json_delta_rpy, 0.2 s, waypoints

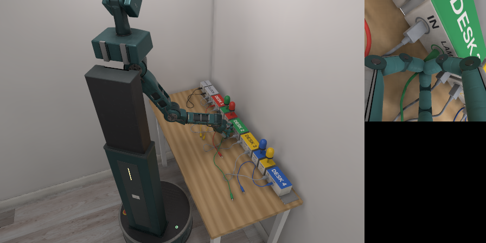R 366 -425 39, 40 -52 -75, -47 -82 32, 0, tips 0 -10 137, 5 3 135, -9 5 138. Base. Camera -925 -587 1287, 70 26 -67, 32 -95 -4

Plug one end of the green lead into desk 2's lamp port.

{"arm": {"position": {"x": 10.1, "y": -13.0, "z": 4.0}, "rotation": {"roll": -0.4, "pitch": -0.2, "yaw": 0.0}, "grip": 0.14, "thumb": {"thumb_x": 0.0, "thumb_y": 23.0, "thumb_z": -21.0}, "index": {"index_x": -24.0, "index_y": -14.0, "index_z": -27.9}, "middle": {"middle_x": 28.0, "middle_y": -16.0, "middle_z": -33.0}}, "base": {"forward": 0.1, "left": 0.0, "turn_left": 0.0}}
